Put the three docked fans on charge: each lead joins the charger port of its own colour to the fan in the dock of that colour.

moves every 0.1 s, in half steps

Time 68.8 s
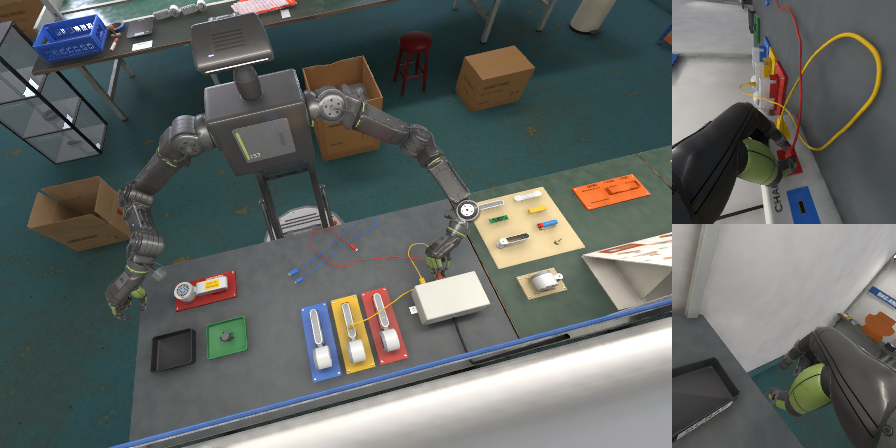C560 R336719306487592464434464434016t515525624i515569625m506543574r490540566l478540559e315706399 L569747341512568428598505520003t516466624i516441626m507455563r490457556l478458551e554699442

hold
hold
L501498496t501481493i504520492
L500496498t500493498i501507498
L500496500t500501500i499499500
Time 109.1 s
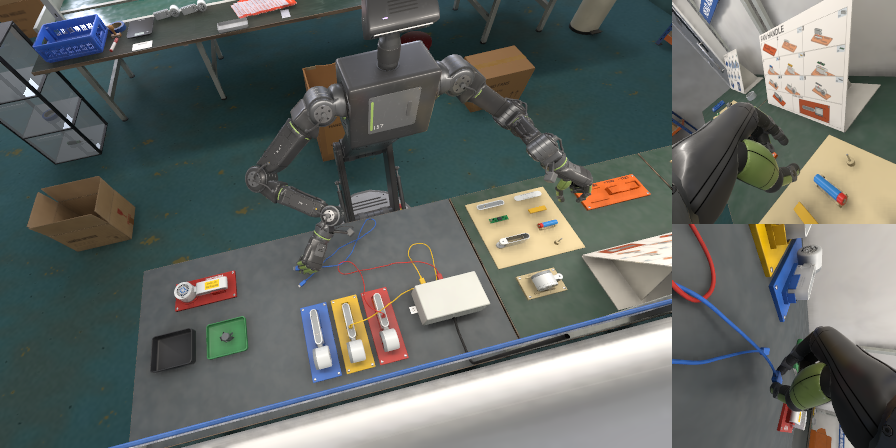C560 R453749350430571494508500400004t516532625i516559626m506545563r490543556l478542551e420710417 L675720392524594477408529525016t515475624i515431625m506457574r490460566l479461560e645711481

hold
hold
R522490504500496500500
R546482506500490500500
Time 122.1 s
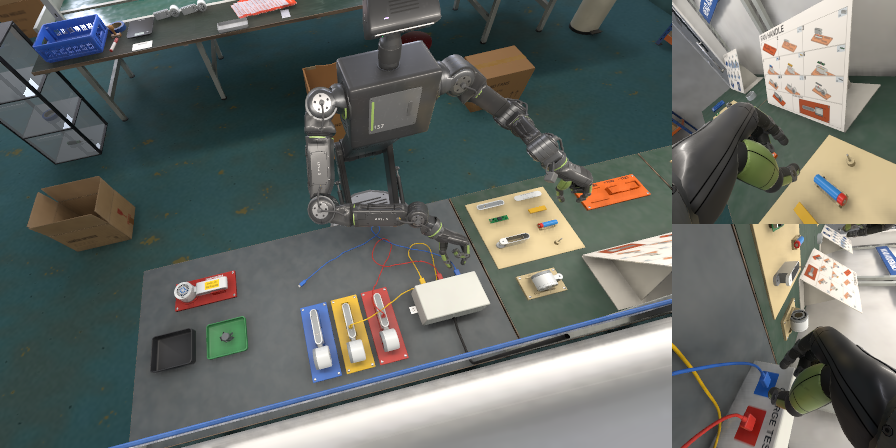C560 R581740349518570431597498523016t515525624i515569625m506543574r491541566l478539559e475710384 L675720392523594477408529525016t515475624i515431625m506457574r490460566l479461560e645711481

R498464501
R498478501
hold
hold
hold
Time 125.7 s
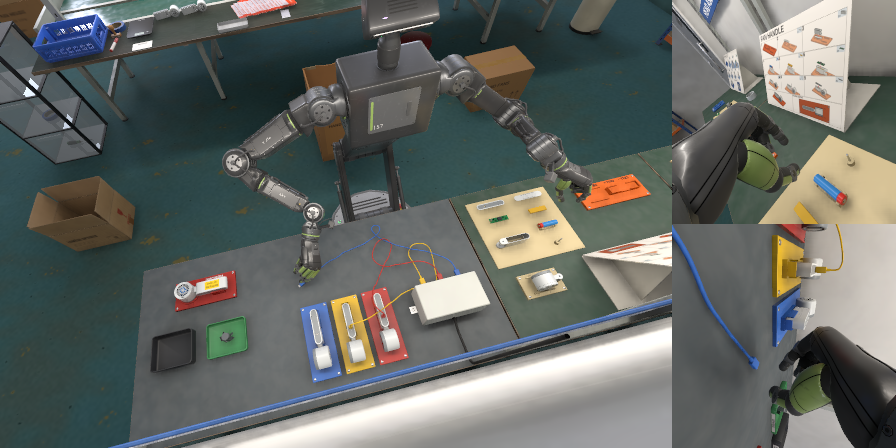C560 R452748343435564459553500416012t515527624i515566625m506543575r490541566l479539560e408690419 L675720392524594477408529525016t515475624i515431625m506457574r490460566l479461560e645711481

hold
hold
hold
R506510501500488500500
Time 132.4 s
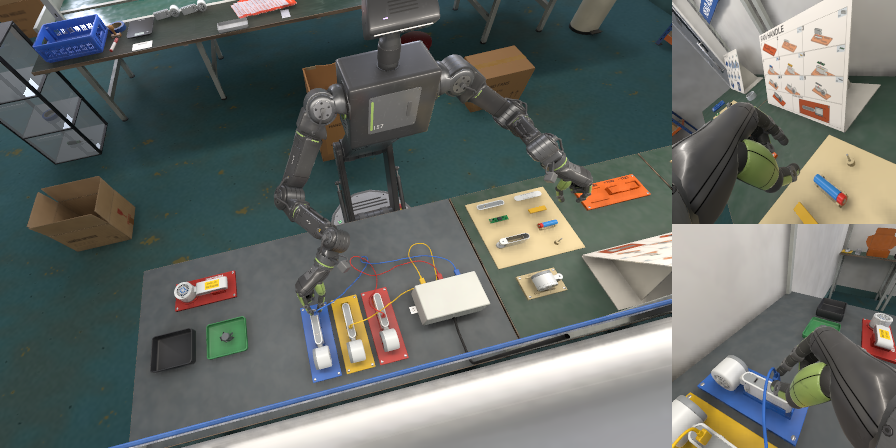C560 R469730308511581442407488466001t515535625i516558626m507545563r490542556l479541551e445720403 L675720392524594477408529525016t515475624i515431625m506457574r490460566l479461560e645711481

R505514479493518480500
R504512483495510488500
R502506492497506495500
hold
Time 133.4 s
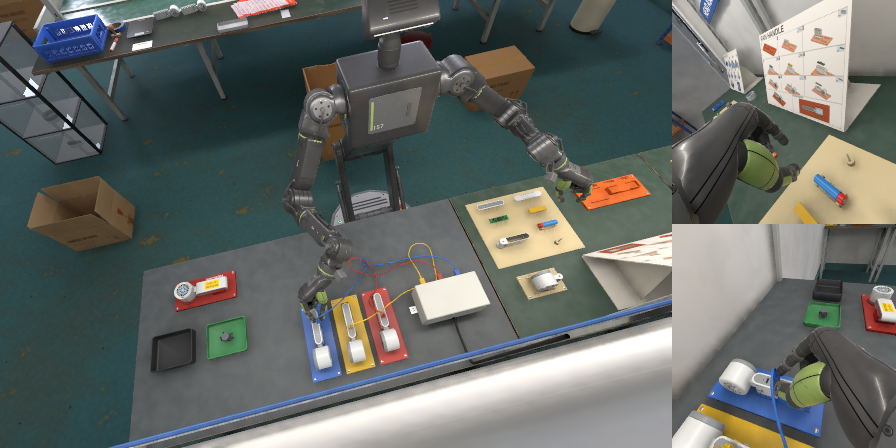C560 R470733304513577438403497476001t515535625i516558626m507545563r490542556l479541551e451722401 L675720392524594477408529525016t515475624i515431625m506457574r490460566l479461560e645711481

Rt500509497
hold
hold
hold
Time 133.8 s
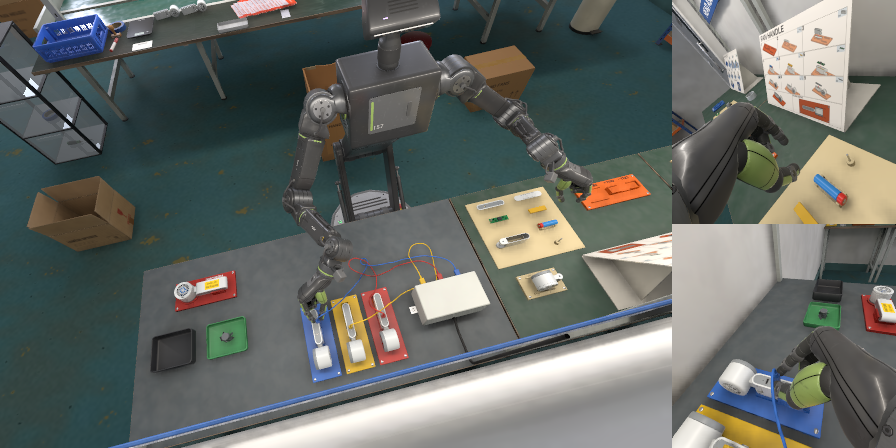C560 R470733304513577438403497476001t514535624i516558626m507545563r490542556l479541551e451722401 L675720392524594477408529525016t515475624i515431625m506457574r490460566l479461560e645711481

hold
R497500489502502499500
R493500478507504496500
R494502474507506496500
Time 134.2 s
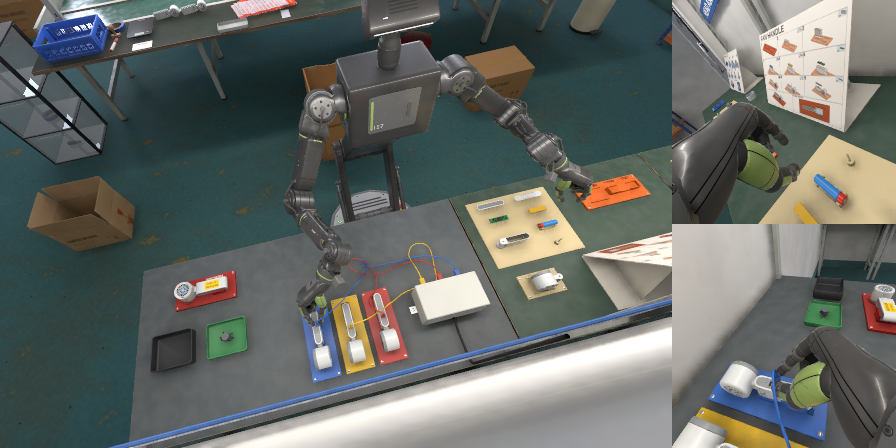C560 R469733301513579440403499478001t514535624i516557626m507545563r490542556l479541551e452721399 L675720392524594477408529525016t515475624i515431625m506457574r490460566l479461560e645711481

R495504478507506498500t503510497
R496508483505504497500
R495508486
R496510493e500494494
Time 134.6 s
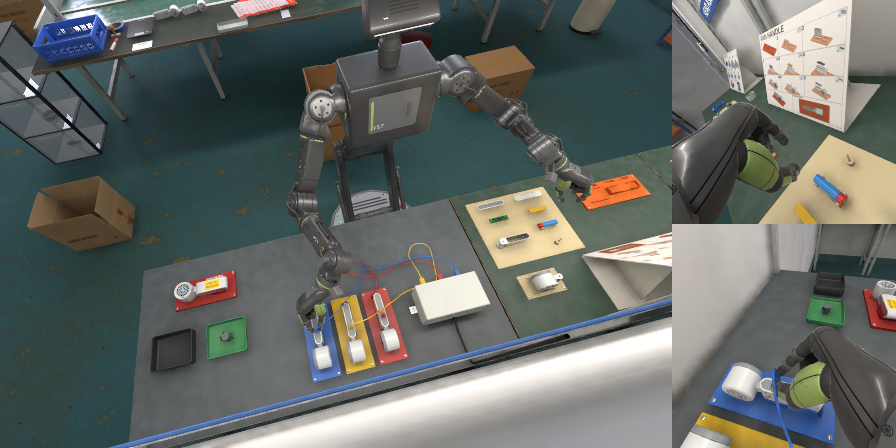C560 R469736297513581442402501480001t515535624i516558626m507545563r490542556l479541551e455719396 L675720392523594477408529525016t515475624i515431625m506457574r490460566l479461560e645711481

R497510497
R496508499
R498508501
R500508502
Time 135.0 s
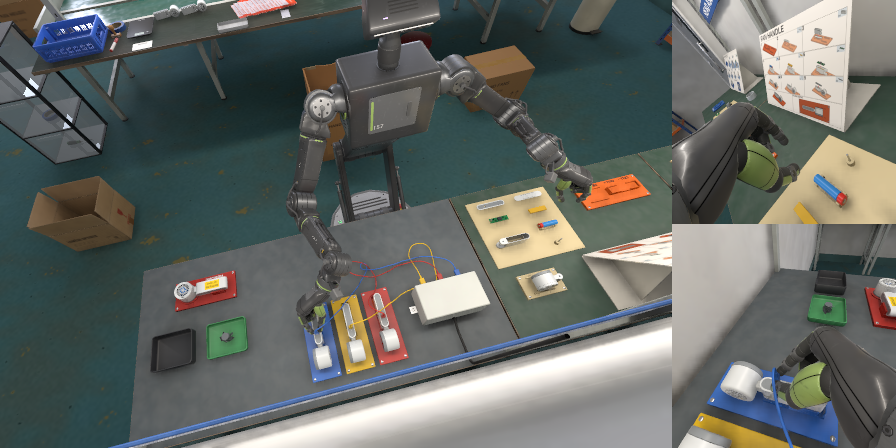C560 R469738296513581442402501480001t515535624i516558626m507545563r490542556l479541551e455719396 L675720392524594477408529525016t515475624i515431625m506457574r490460566l479461560e645711481

R500508502
R500508502
R500508502
hold
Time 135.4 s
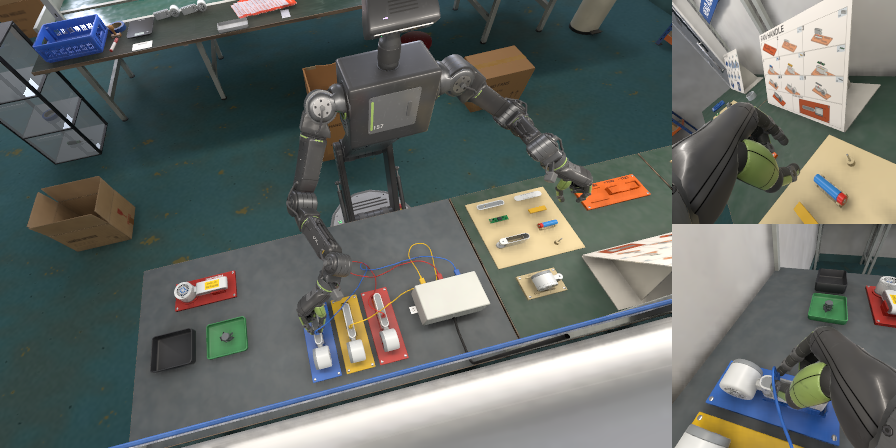C560 R469739296513580442402501480001t516535624i516558626m507545563r490542556l479541551e455719396 L675720392524594477408529525016t515475624i515431625m506457574r490460566l479461560e645711481

Rt501511497i502488495
R500504502t500512497i502486495
Rt501514496i503484494m500500499
Rt501516495i503483494
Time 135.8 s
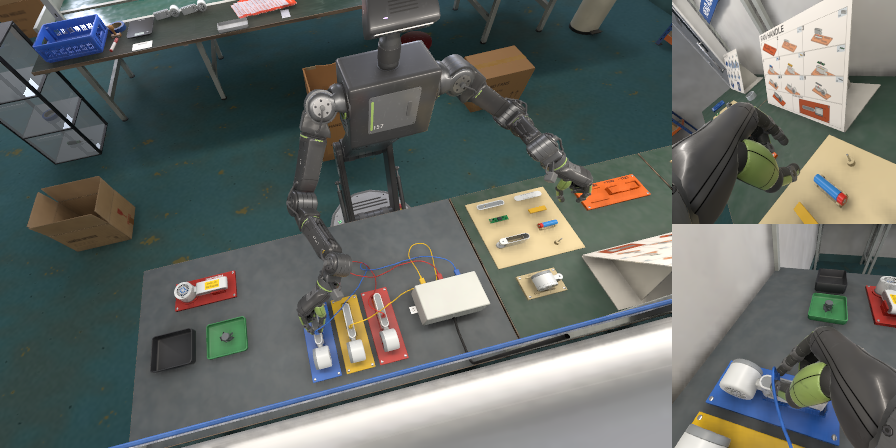C560 R469739296513580442402501480001t516535625i517557626m507545563r490542556l479541551e455719396 L675720392523594477408529525016t515475624i515431625m506457574r490460566l479461560e645711481

R500504502502500500500t502520492i504479491
R500504502501502502500t502526489i504474487
R501504502501502504500i505473487
R501508502499502504500
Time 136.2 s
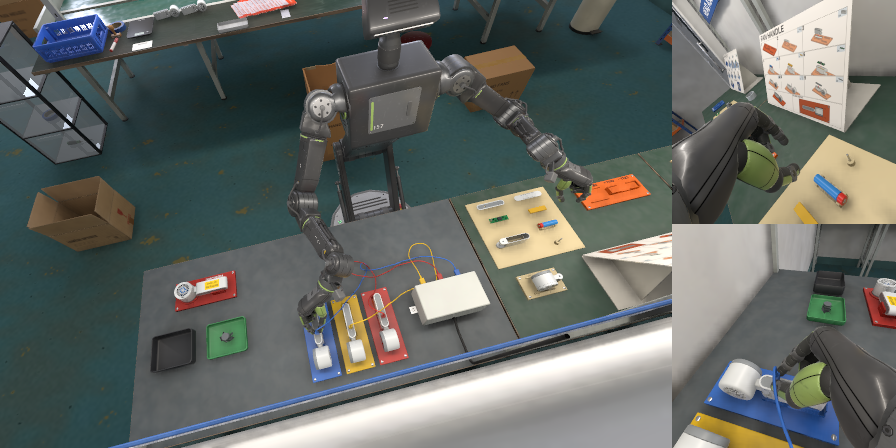C560 R469740297511581442402499481000t516536624i516557626m507545563r490542556l479541551e456719396 L675720392523594477408529525016t515475624i515431625m506457574r490460566l479461560e645711481

R499514504
R499518504
R499522504
R500522502
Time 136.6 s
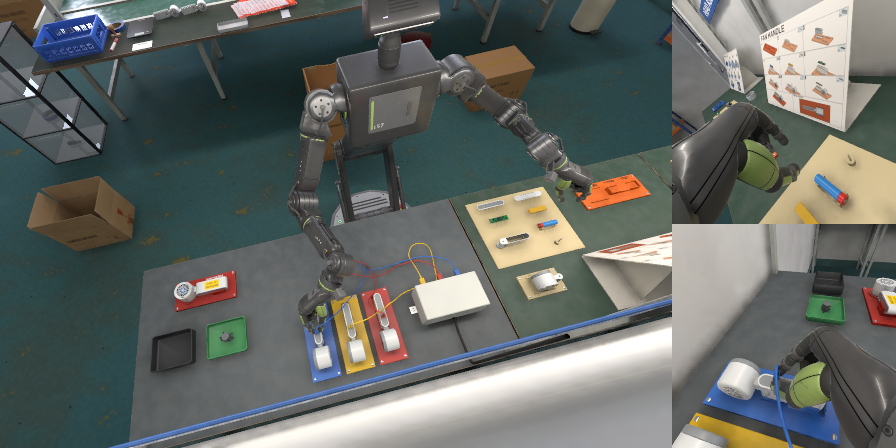C560 R469742297510580441402498481000t516536624i517557626m507545563r490542556l479541551e456720397 L675720392523594477408529525016t515475624i515431625m506457574r490460566l479461560e645711481

hold
R499500498
R500490500t503524491i504476489l500501499
R500490502t502517494i502482493r499501499
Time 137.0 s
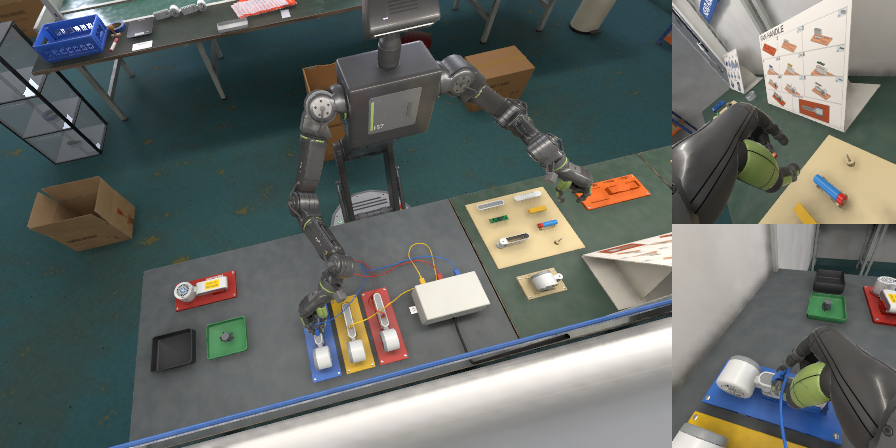C560 R469742297510580441402498481000t514535624i516557626m507545563r490543556l478542551e456720397 L675720392523594477408529525016t515475624i515431625m506457574r490460566l479461560e645711481

R497494503t502513496i502487495
hold
R498498501
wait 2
R500496502
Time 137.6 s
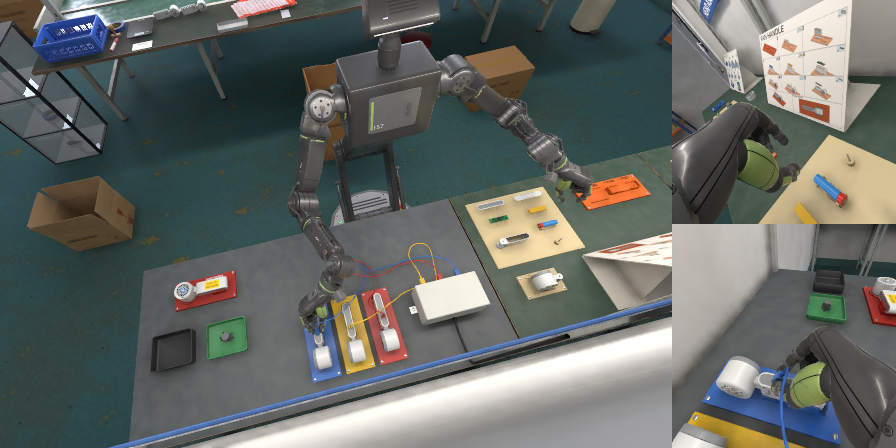C560 R469741297510581441402498481001t514535625i516557626m507545563r490543555l478542550e456720397 L675720392524594477408529525016t515475624i515431625m506457574r490460566l479461560e645711481

R500492502
R500488502
R498490501
R498494501
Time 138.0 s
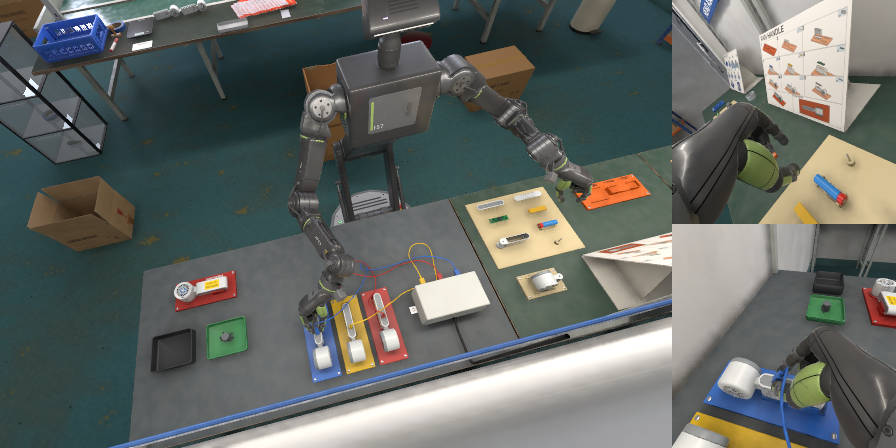C560 R469740297510581442402498481001t514535625i516557626m507545563r490543555l478542550e456720396 L675720392524594477408529525016t515475624i515431625m506457574r490460566l479461560e645711481

hold
hold
R498496500514500502500
R499494496528500505500
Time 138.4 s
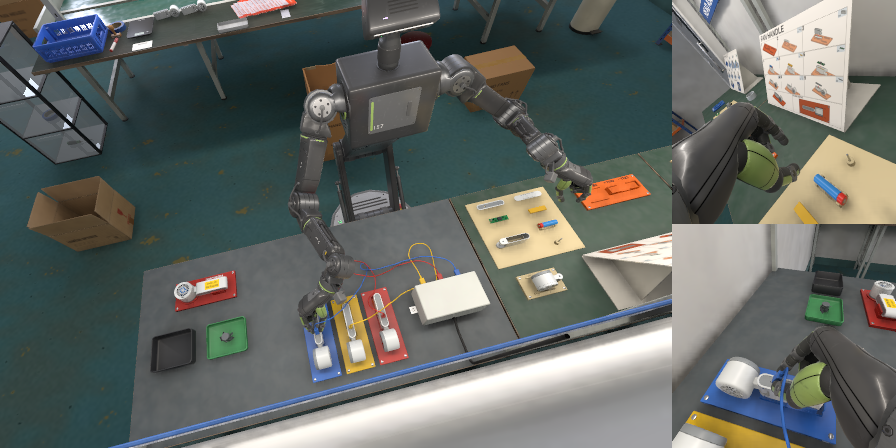C560 R469740297509584447402499481001t514535625i516557626m507545563r490543555l478542550e457719395 L675720392524594477408529525016t515475624i515431625m506457574r490460566l479461560e645711481

R500492494533500507500t502515495i503485495
R500494494533500507500t502514496i503486496
R499494496533500507500i502486495
R499492496534500505500
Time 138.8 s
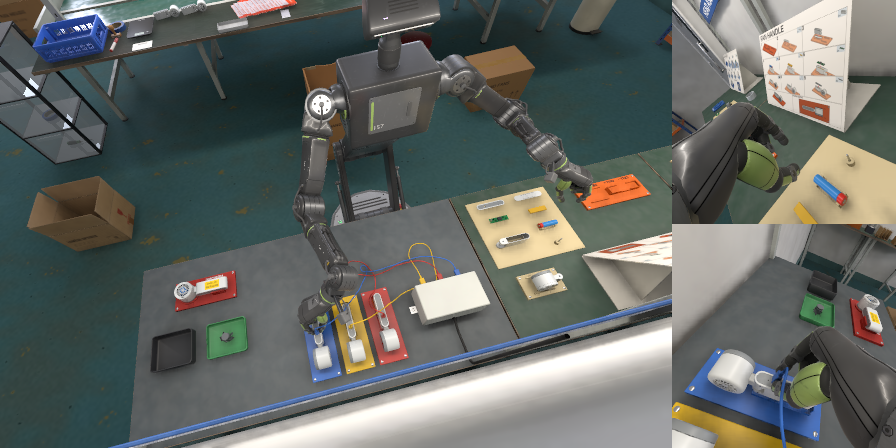C560 R469740296505595470402499480001t514535625i517557626m507545563r490543555l478542550e463711386 L675720392524594477408529525016t515475624i515431625m506457574r490460566l479461560e645711481

R497492495528500505500i501485495
R499494496520498503500
R498498500
R498502501502500500500
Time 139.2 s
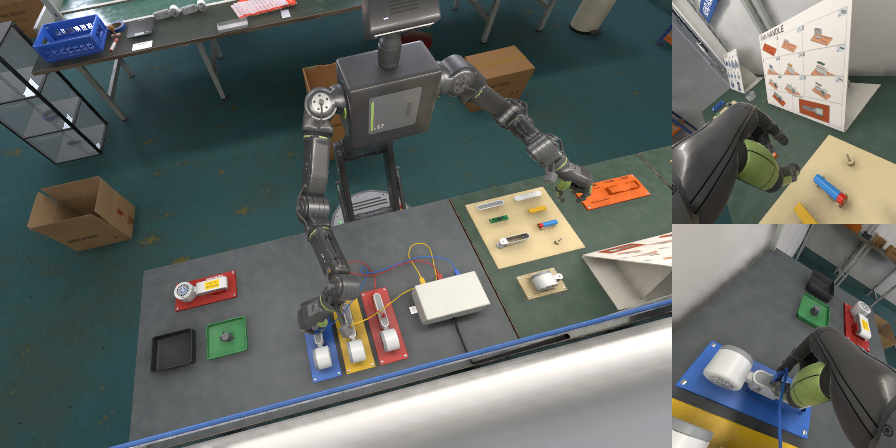C560 R469739296503598482402499480001t514535625i516557626m507545563r490543555l478542550e467704381 L675720392523594477408529525016t515475624i515431625m506457574r490460566l479461560e645711481

R498508501
R500508502
R500508502
R500508502
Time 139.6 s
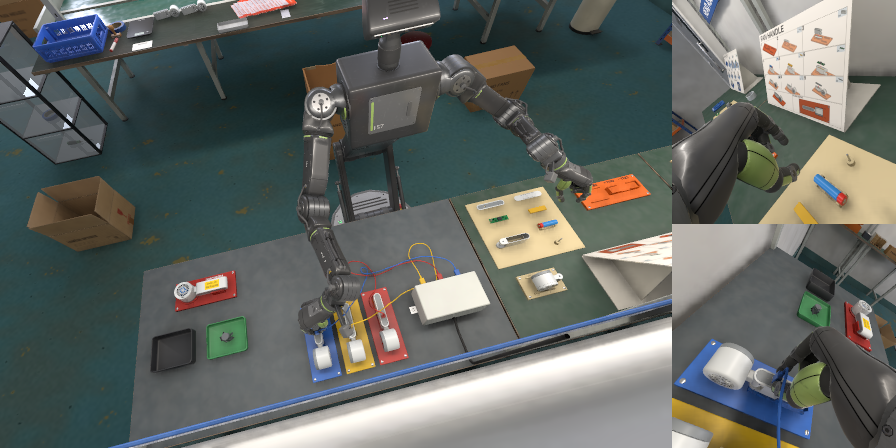C560 R469741295503598482402499480001t514535625i516557626m507545563r490543555l478542550e468705381 L675720392524594477408529525016t515475624i515431625m506457574r490460566l479461560e645711481

hold
Rt502518494i503483493
R498506501t503520493i504480492
Rt503523492i504478491
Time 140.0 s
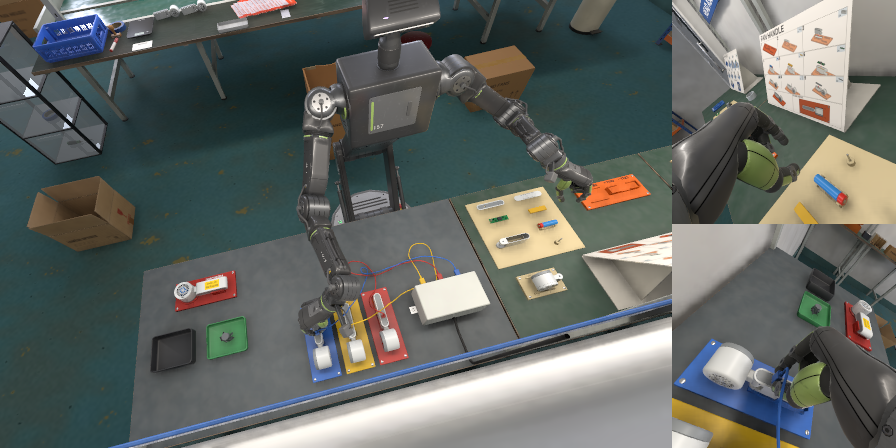C560 R469741296503598482402499480000t513536625i521556627m507545563r490543555l478542550e468705381 L675720392523594477408529525016t515475624i515431625m506457574r490460566l479461560e645711481

Rt504525491i502476489
Rt505526489i499474487
Rt507527489i503472486
R499504504500502500500
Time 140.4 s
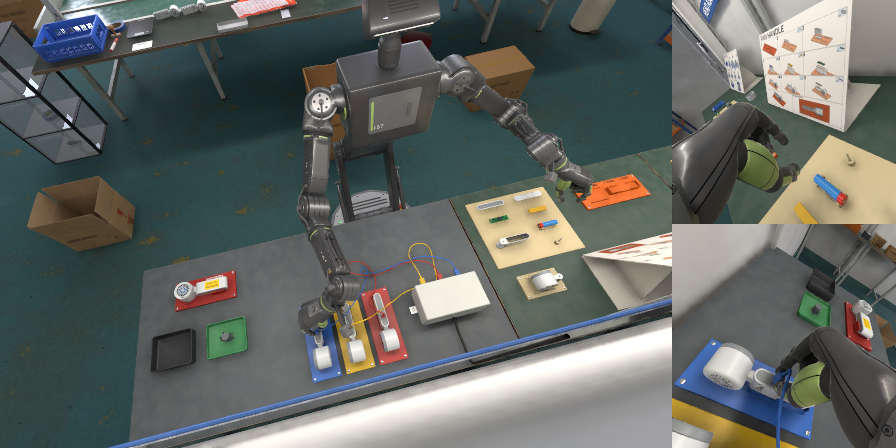C560 R469741295503598482402499480000t510537624i517556626m507545563r490543555l478542550e468705381 L675720392523594477408529525016t515475624i515431625m506457574r490460566l479461560e645711481

R499504504500508500500
R501504502500514502500
R501502502501518504500
R501504502501518504500
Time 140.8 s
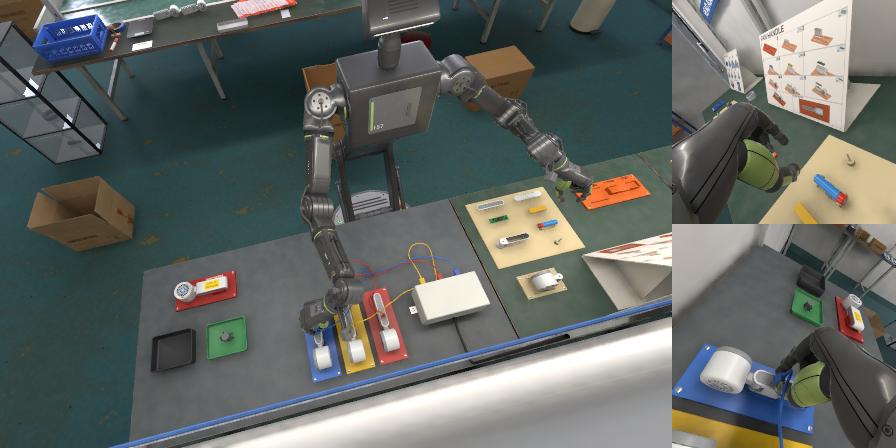C560 R469741295499598481401497490000t510537624i517556626m507545563r490543555l478542550e471703380 L675720392523594477408529525016t515475624i515431625m506457574r490460566l479461560e645711481

R501508502500512502500
R500512502
R501512502498500508500
R503510503499500512500
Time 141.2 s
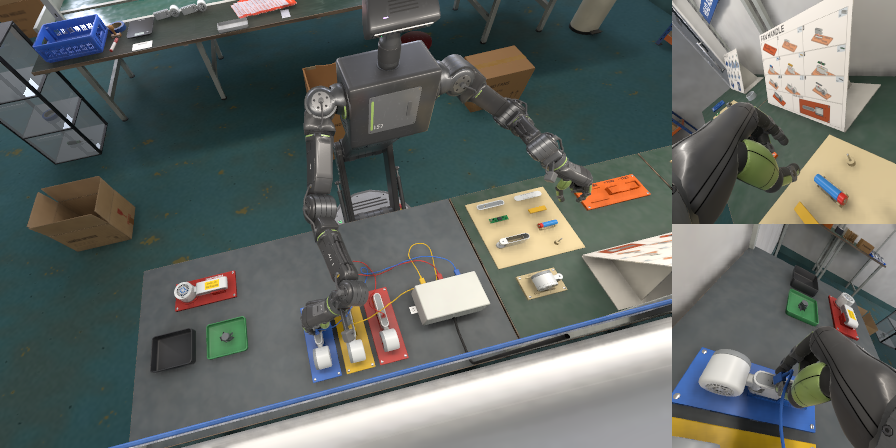C560 R469741296493598480401492494000t509537624i517556626m507545563r490543555l478542550e473702379 L675720392523594477408529525016t515475624i515431625m506457574r490460566l479461560e645711481

R498510501503500495500
R494512500506500477500
R497512503502500492500e492500500
R503510505498500516500e506504501
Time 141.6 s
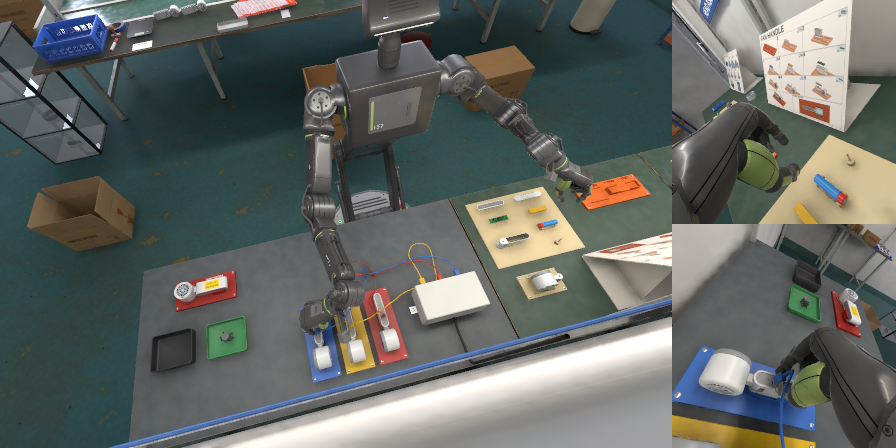C560 R469742296497598481400496494000t509537624i517556626m507545563r490543555l478542550e472702379 L675720392524594477408529525016t515475624i515431625m506457574r490460566l479461560e645711481

R501510502501500504500e502500500
R496512501505498481500
R496512501503498486500
R499512504501500504500
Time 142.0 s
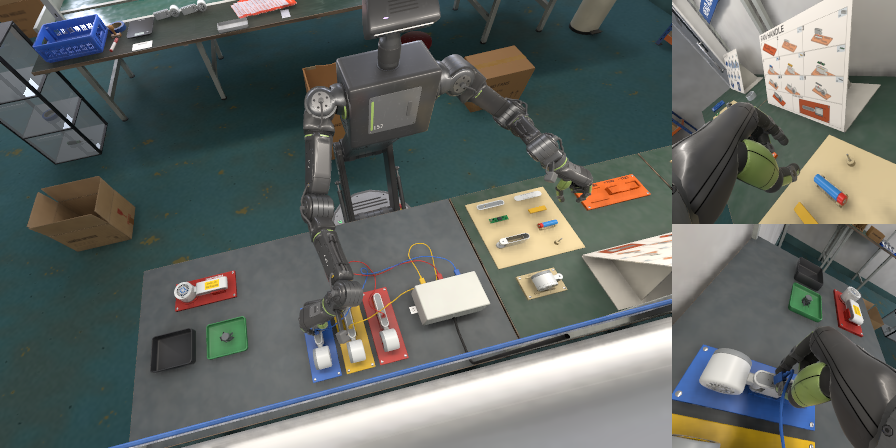C560 R469742295500598481400499493000t509537624i517556626m507545563r490543555l478542550e471701379 L675720392524594477408529525016t515475624i515431625m506457574r490460566l479461560e645711481

R503508503500500508500
R502504500
hold
hold
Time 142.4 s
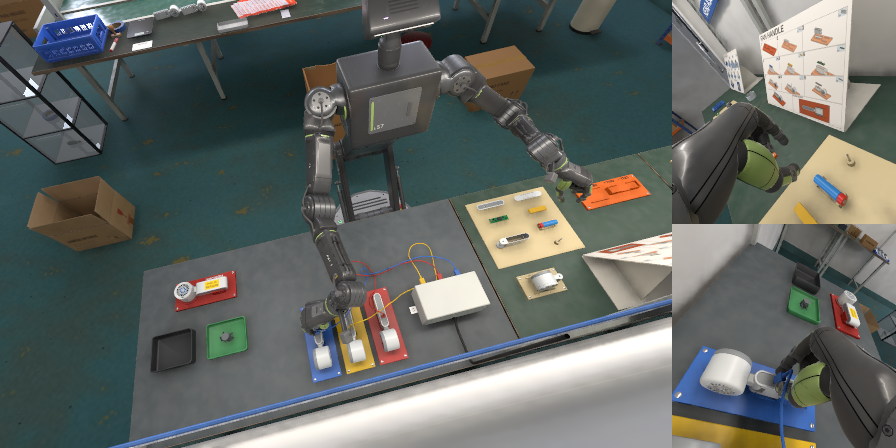C560 R469741295497598481400496494000t509537624i517556626m507545563r490543555l478542550e472701379 L675720392523594477408529525016t515475624i515431625m506457574r490460566l479461560e645711481

hold
R500502502
R500498502
R500494500
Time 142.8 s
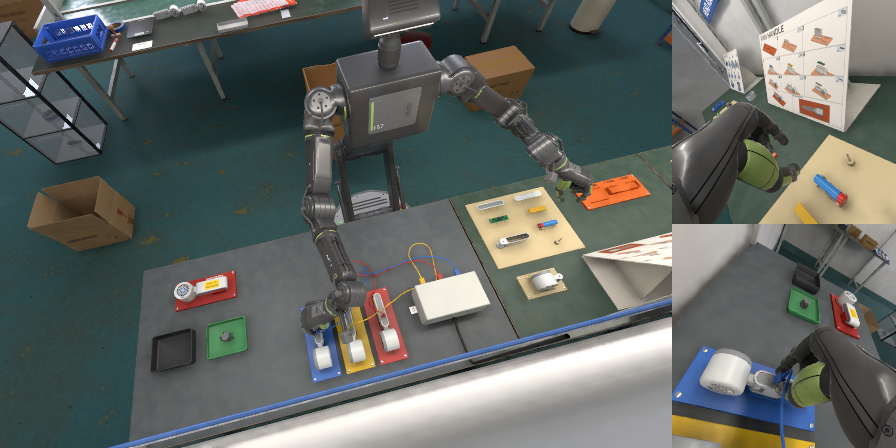C560 R470741295498598481400496493000t509537624i517556626m507545563r490543555l478542550e472701379 L675720392523594477408529525016t515475624i515431625m506457574r490460566l479461560e645711481

R500488502
Rt508524491i503476489
Rt508516495i502483494
Rt507513496i501486495
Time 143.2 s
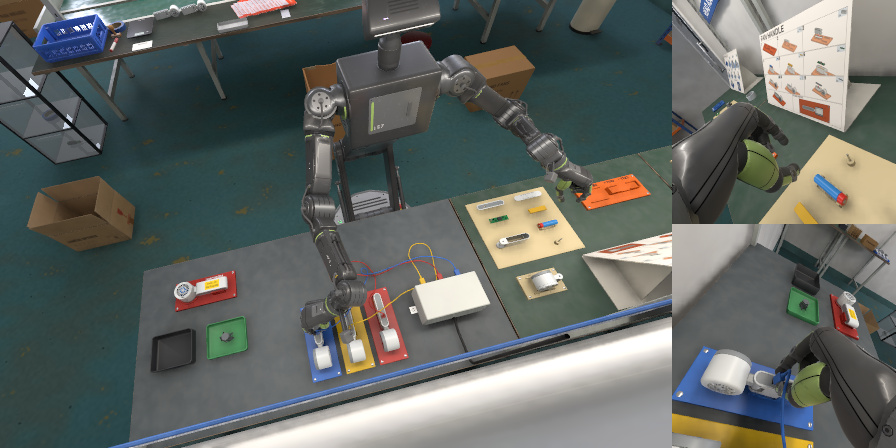C560 R470740295498598481400496493000t510537624i518556627m507545563r490543555l478542550e472701378 L675720392524594477408529525016t515475624i515431625m506457574r490460566l479461560e645711481

hold
R496498501500502500500t506514496
R496496499502512500500
R498496500502520499500
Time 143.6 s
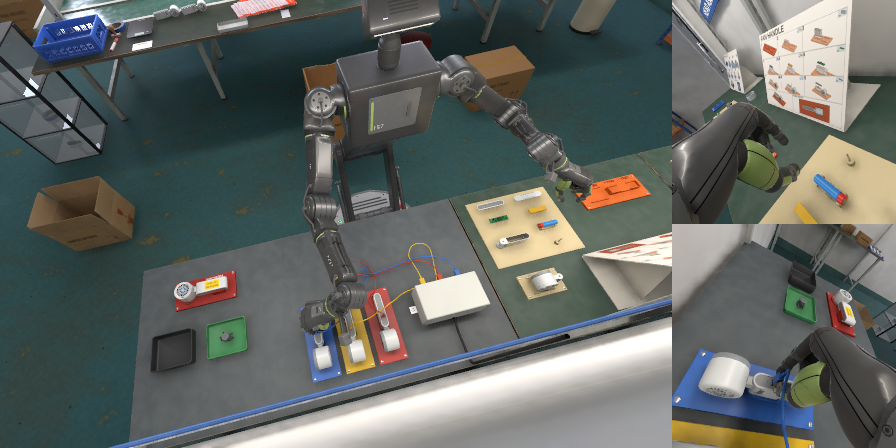C560 R469740295497598483400496499001t511535625i516556626m507545563r490543555l478542550e473699378 L675720392524594477408529525016t515475624i515431625m506457574r490460566l479461560e645711481

R498496500503526497500
R496496501503526497500
R496494499502522499500
R496496501502516499500
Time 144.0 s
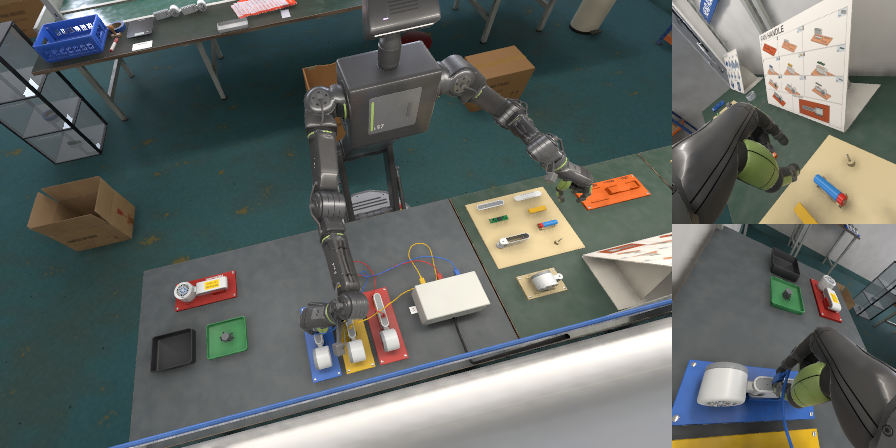C560 R469740294495599486401498516001t511535625i516556626m507545563r490543555l478542550e481689373 L675720392524594477408529525016t515475624i515431625m506457574r490460566l479461560e645711481

R497500503502508500500
R497504503
R499506504
R497506503
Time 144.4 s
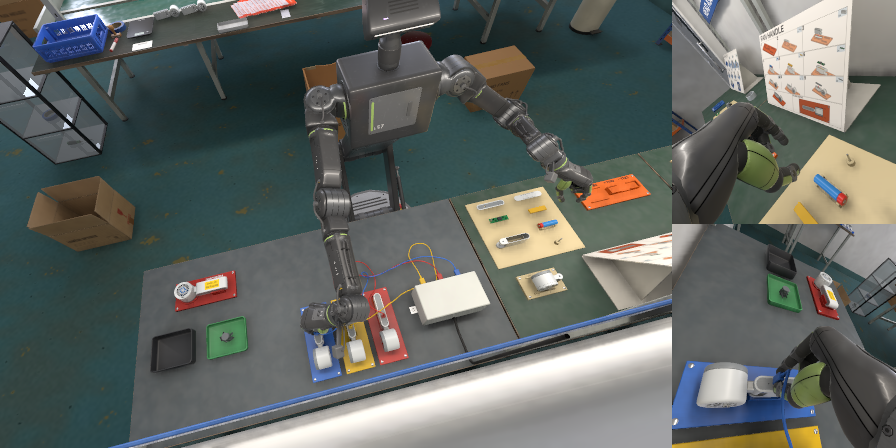C560 R469741294495599486402497519001t511535625i516556626m507545563r490543555l478542550e484684372 L675720392523594477408529525016t515475624i515431625m506457574r490460566l479461560e645711481

R497506503
R497506505
R497506505t505518494i503483493
Rt505521493i503480492
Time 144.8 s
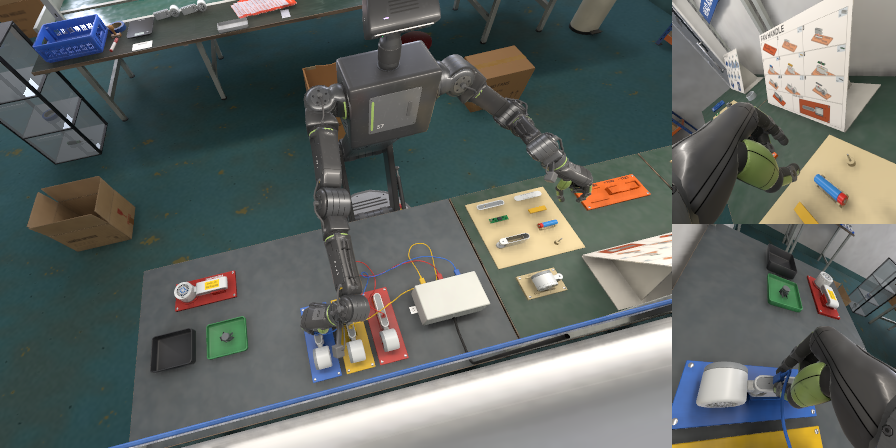C560 R469741295495599486402497518001t511535625i516556626m507545563r490543555l478542550e484684372 L675720392523594477408529525016t515475624i515431625m506457574r490460566l479461560e645711481

R497506503t506523492i504478491
Rt506526490i505476489
Rt506528489i505473488
Rt507529488i506472487
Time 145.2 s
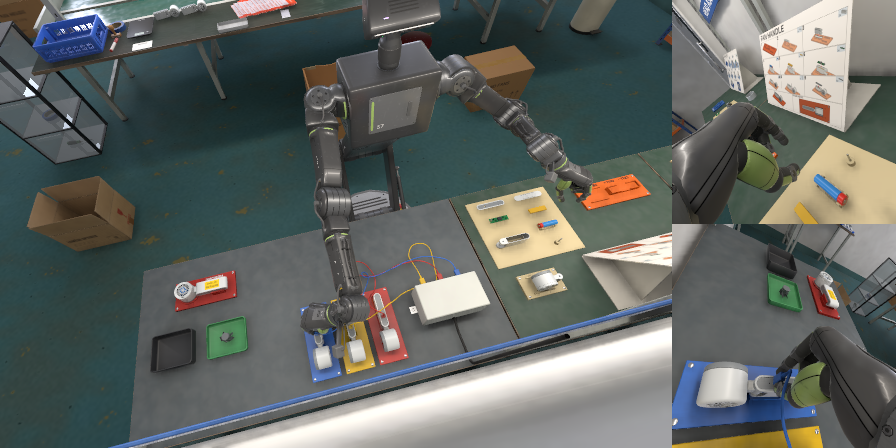C560 R469741294495599486402497519000t511536625i516556626m507545563r490543555l478542550e485683372 L675720392523594477408529525016t515475624i515431625m506457574r490460566l479461560e645711481

R497506503500492498500
R497506503500484498500
R497506505500482498500
R497508505500482498500
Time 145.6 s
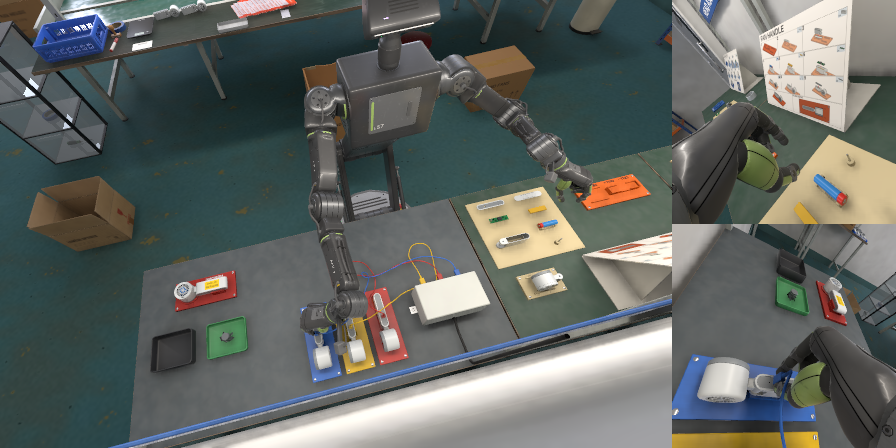C560 R469741294497599485400498508000t511536625i516556626m507545563r490543555l478542550e479692374 L675720392523594477408529525016t515475624i515431625m506457574r490460566l479461560e645711481

R497510503
R499512504501496502500
R501512504500498508500
R501512504499500512500
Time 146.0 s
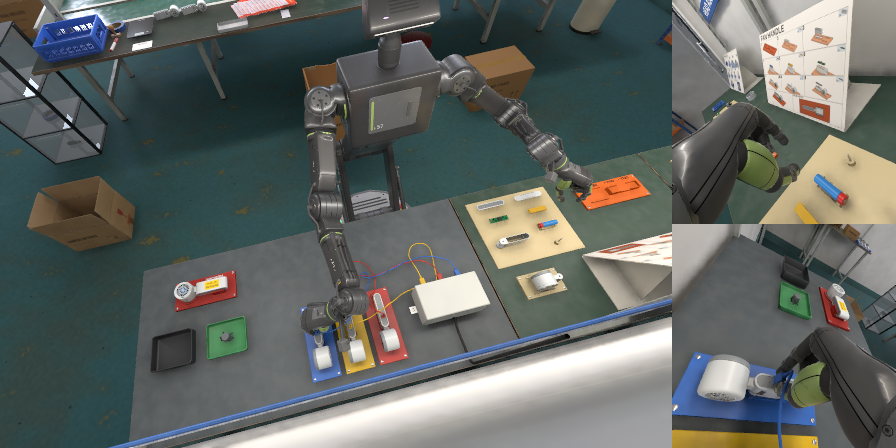C560 R469742295494599484400494505000t510536624i516556626m507545563r490543555l478542550e478695375 L675720392523594477408529525016t515475624i515431625m506457574r490460566l479461560e645711481

R497512503501500494500
R492510500506500477500
R495508503502500492500
R501508504497500518500
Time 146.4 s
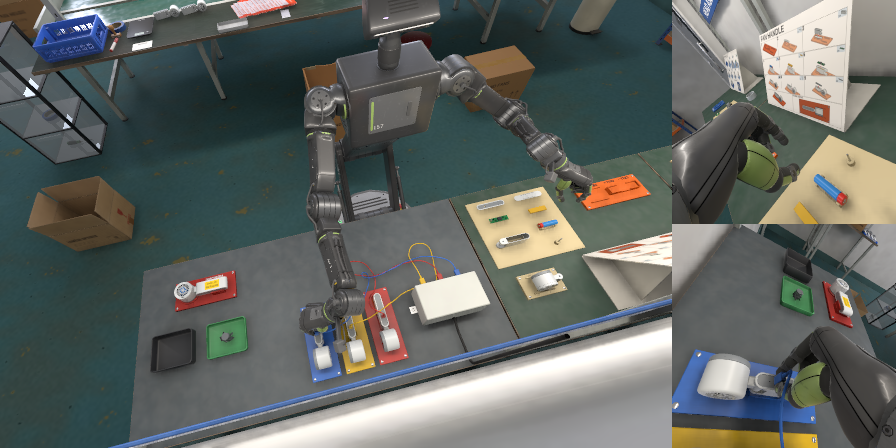C560 R469742295497599485400498505000t509536624i516556626m507545563r490543555l478542550e477694375 L675720392524594477408529525016t515475624i515431625m506457574r490460566l479461560e645711481

R499510504501500504500
R493510502505500481500
R493510502503500486500
R499508504499500504500
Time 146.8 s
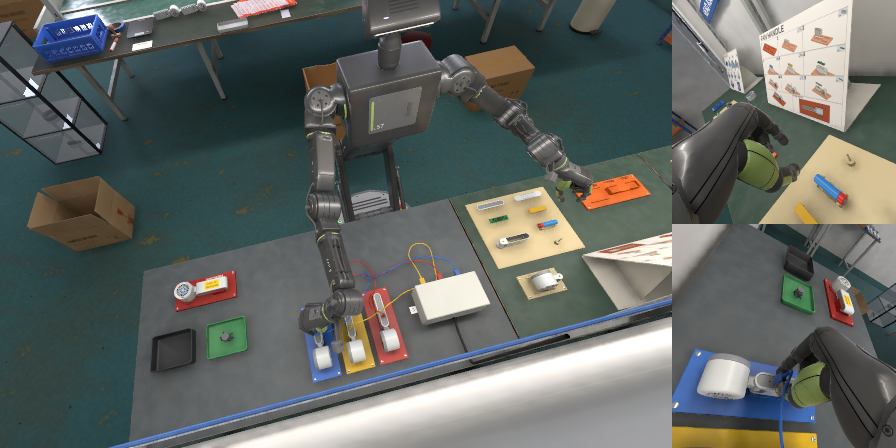C560 R469742295501599486400501505000t509536624i516556626m507545563r490543555l478542550e477694375 L675720392524594477408529525016t515475624i515431625m506457574r490460566l479461560e645711481

R501506502499500510500
R500504502
R498502501
hold
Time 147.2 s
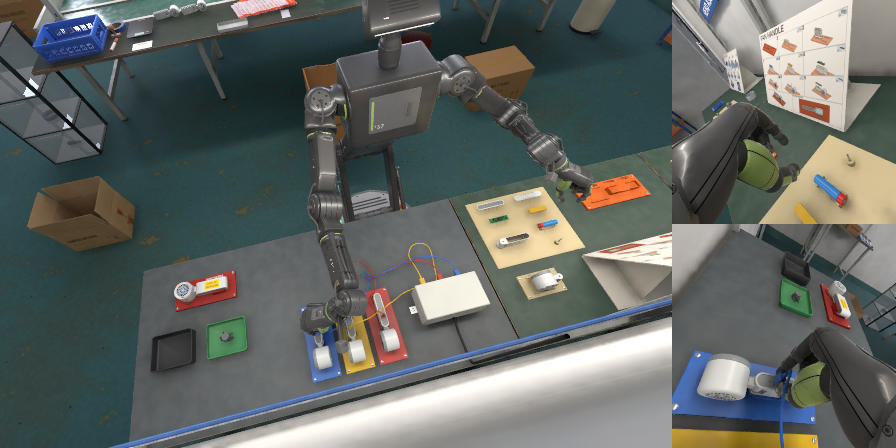C560 R469742294497599486400498505000t509536624i516556626m507545563r490543555l478542550e478694375 L675720392523594477408529525016t515475624i515431625m506457574r490460566l479461560e645711481

hold
R497504503
R497502503t509525490i505475488m500500501r500500501l501499501
R497500503t507514495i502487494m500501503r500498504l500500503
Rt506500499i500501498m500499508r500497508l501498506
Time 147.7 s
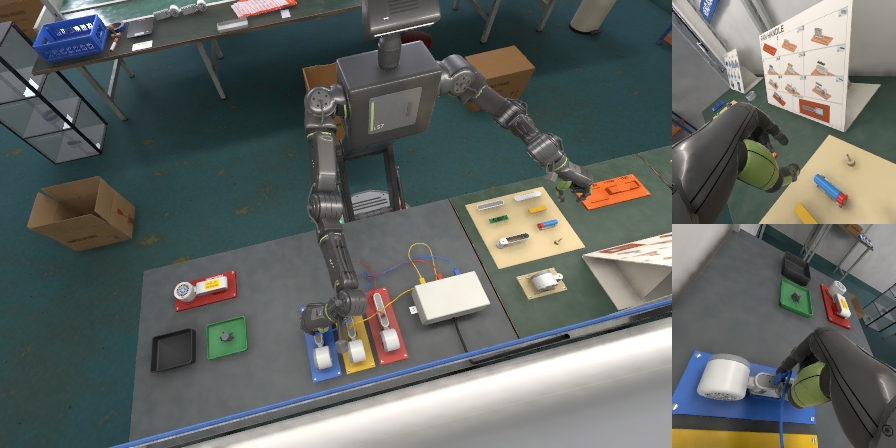C560 R469742295497599486400498505000t509535624i516556626m507545564r490542557l478542552e478694375 L675720392523594477408529525016t515475624i515431625m506457574r490460566l479461560e645711481

R497498503t506496500i499507499m500498509r500499505
R497490503t506496500i499507500r500500502l500499503
R498478501i499506500m500499503r500500502l500500502
R500470500i500502500m499500502
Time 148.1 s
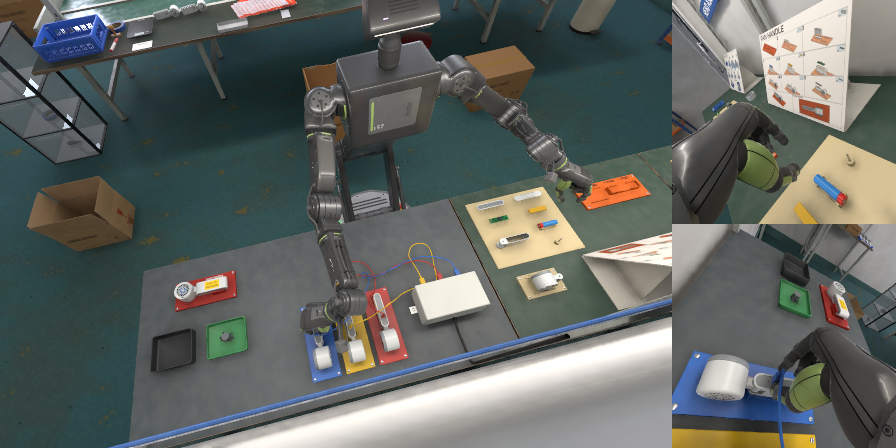C560 R469740295497599486400498505007t516531624i515563625m507543573r490541563l478540557e478694375 L675720392523594477408529525016t515475624i515431625m506457574r490460566l479461560e645711481

R500466500t499500500r500500502l500500502
R500474500i500499500r500500502
Rl500499501
hold
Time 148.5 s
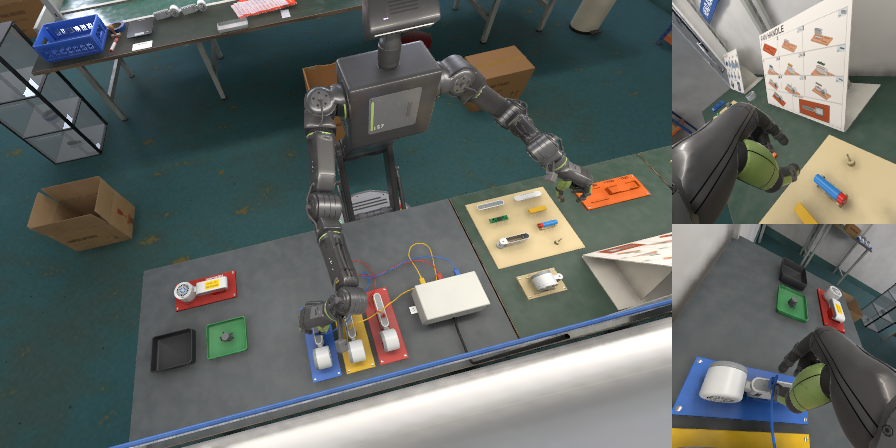C560 R469735294497599486400498505007t515531624i516563625m506543574r490541565l478540559e478692374 L675720392524594477408529525016t515475624i515431625m506457574r490460566l479461560e645711481

hold
Rr500500501l501500501
Rt500504500i500497500
R500498500
R500498498t500504500i500497500
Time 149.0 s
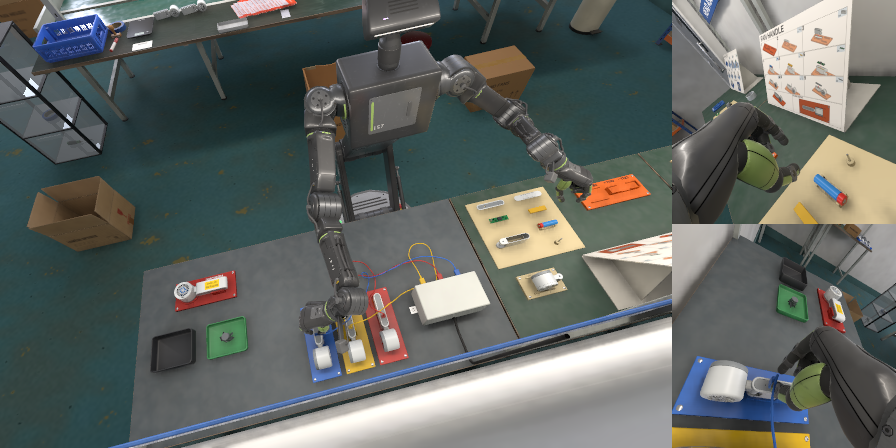C560 R470736294497599486400498505003t515534624i516560625m506543574r490541566l479539560e478692374 L675720392524594477408529525016t515475624i515431625m506457574r490460566l479461560e645711481

Rt501500500i500499500
Rt501510497i501490497m500500499r500500499l500500499
Rt500502500i500498500m501500500r500499500
Rt501511497i502491497m500500499r500500499l500500499
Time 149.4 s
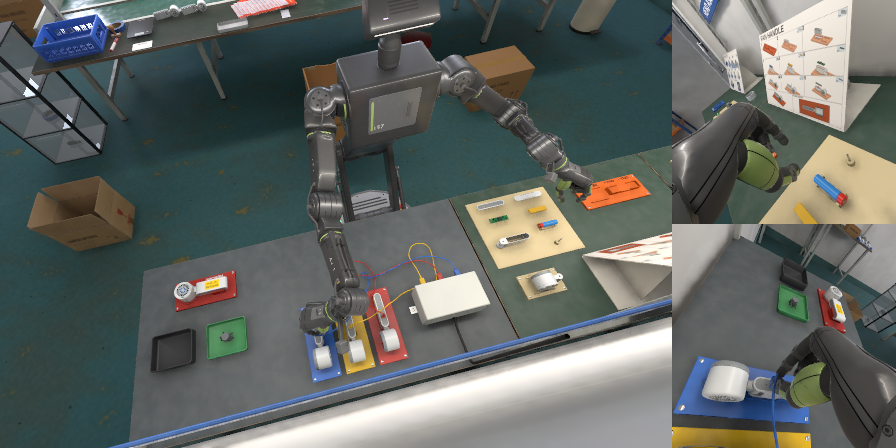C560 R470735294497599486400498505000t515539623i516555624m506543574r490540566l479539559e478691374 L675720392523594477408529525016t515475624i515431625m506457574r490460566l479461560e645711481

R497502503t503521491i504480491m500500497r500500497l500500497
R497506505t503527486i505474486l501500497
R499508506t503522489i505478489m500500497r500500497
R499510506t502519491i503482491m500500497r500500497l501501498
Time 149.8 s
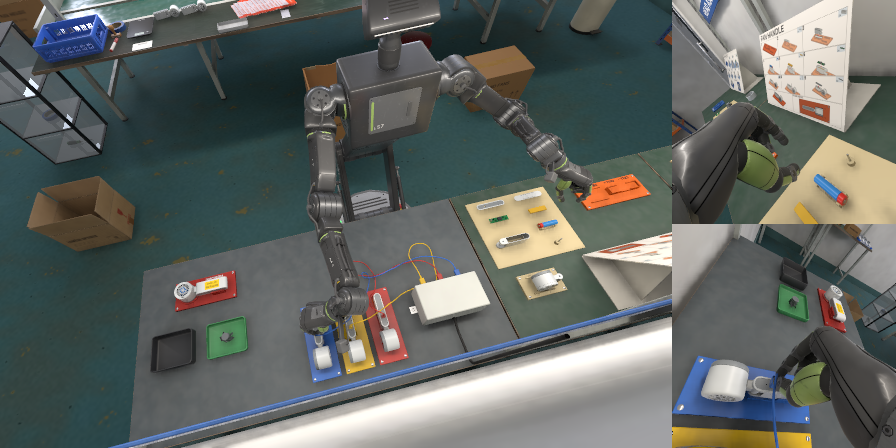C560 R470736294497599485400498505000t516542622i517552623m506543570r490540562l479539556e478692374 L675720392523594477408529525016t515475624i515431625m506457574r490460566l479461560e645711481

R496512507t502515494i503486494m500500497l500500498
R494514507t501511496i502489496m500500497r500500497l500500498
R494514507t499508497i499492497m500500497l500500498
Rt500504499i498496498m500500497r500501497l500501498
